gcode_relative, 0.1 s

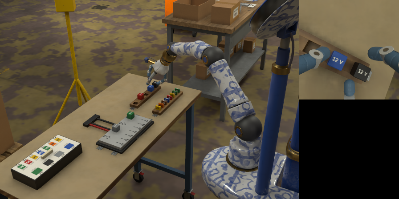R 692 -283 77, 54 1 -84, 0 -100 -1, 62, tips 0 -39 147, 33 20 146, -33 20 146. Base. Camera -268 1287 1023, 46 -73 -50, -86 -51 -3

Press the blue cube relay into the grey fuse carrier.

G91 G1 X-0.6 Y-0.8 Z-1.5 A0.0 B0.0 C0.0 S61.6
